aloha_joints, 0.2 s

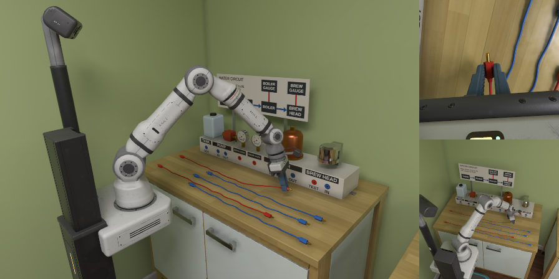R joints 33 39 98 -17 32 52, 552 -356 59, 9 -24 -97, -94 -33 0, 14. Torso joints 565. Base. Camera -395 -968 652, 63 71 -32, 73 -68 -5
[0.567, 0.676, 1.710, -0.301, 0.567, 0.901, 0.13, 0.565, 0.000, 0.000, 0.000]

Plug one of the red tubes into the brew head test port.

[0.588, 0.674, 1.682, -0.217, 0.559, 0.630, 0.00, 0.565, 0.000, 0.000, 0.000]
